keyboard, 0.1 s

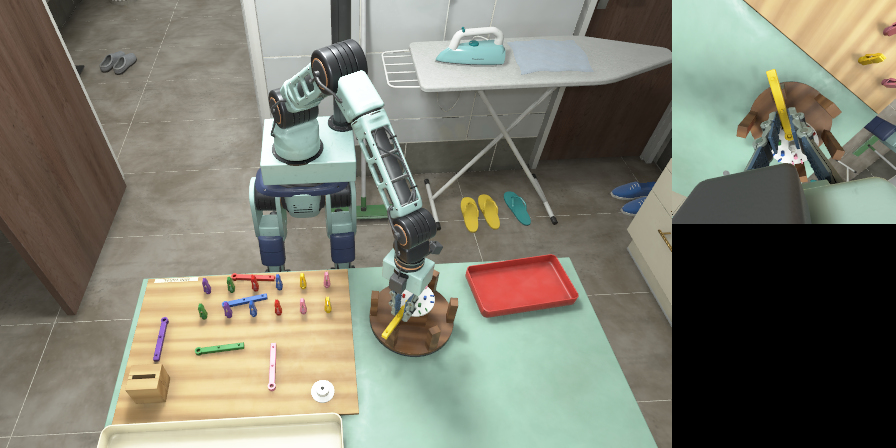R 135 1006 639, -1 100 -3, -81 1 59, 18. Base. Camera 1131, -2 74 67, 100 2 0

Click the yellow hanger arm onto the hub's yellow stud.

> z7
